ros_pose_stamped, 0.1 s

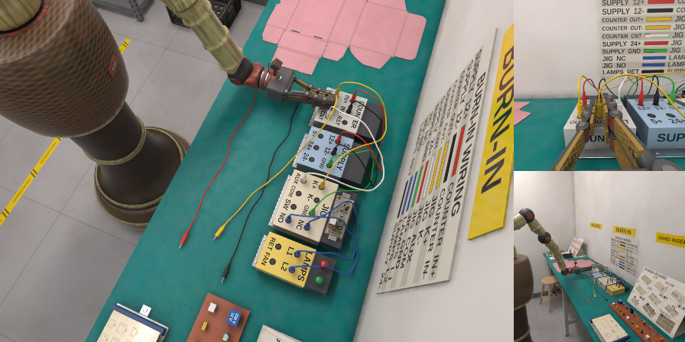R 818 -8 77, 96 -27 -3, -27 -96 2, 10. Base. Camera 711 -588 895, -8 38 -92, 99 11 -5
pose: {position: {x: 0.8176, y: -0.0080, z: 0.0774}, orientation: {x: 0.713, y: -0.090, z: 0.688, w: 0.104}}
gripper: {position: 0.0098}
base: {forward: 0.0000, left: 0.0000, turn_left: 0.000}

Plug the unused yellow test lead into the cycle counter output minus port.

pose: {position: {x: 0.8181, y: -0.0082, z: 0.0763}, orientation: {x: 0.714, y: -0.089, z: 0.687, w: 0.104}}
gripper: {position: 0.0248}
base: {forward: 0.0000, left: -0.0001, turn_left: 0.000}
